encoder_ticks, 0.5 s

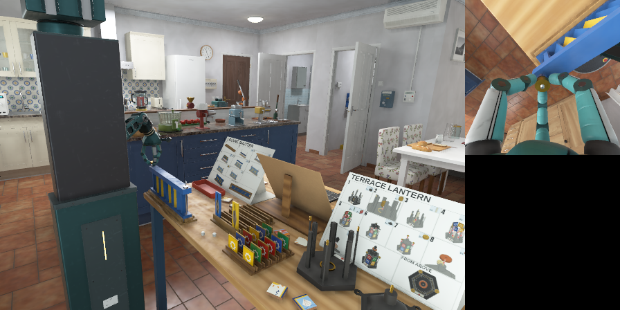R joints 55 17 92 -10 -71 -165, 327 -391 178, 0 0 -100, -33 94 0, 25, tips 0 -20 152, 19 11 152, -18 10 153. Torso joints 837. Base. Camera -1031 191 589, 74 -62 -25, -64 -77 2
2677,2246,3094,1929,1245,174,25,0,-20,152,19,11,152,-18,10,153,837,0,0,2048

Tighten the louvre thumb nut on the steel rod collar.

2610,2334,2953,1618,1011,770,6,0,-12,148,7,4,147,-5,3,147,837,0,0,2048
